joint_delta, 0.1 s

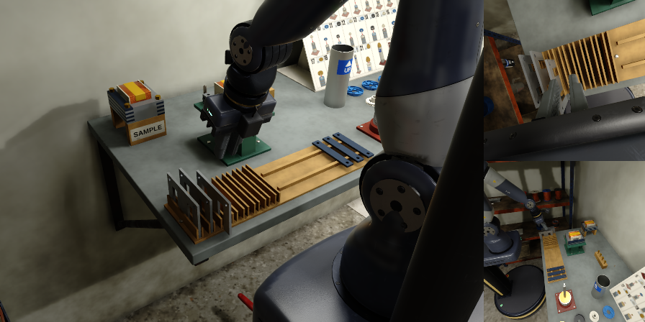R joints -10 14 123 0 24 11, 393 61 138, 32 6 -94, 0 -100 -6, 16. Torso joints 525. Base. Camera -153 405 566, 67 -47 -58, -56 -83 1

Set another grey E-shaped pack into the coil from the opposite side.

R410529510342480722500 B500500500
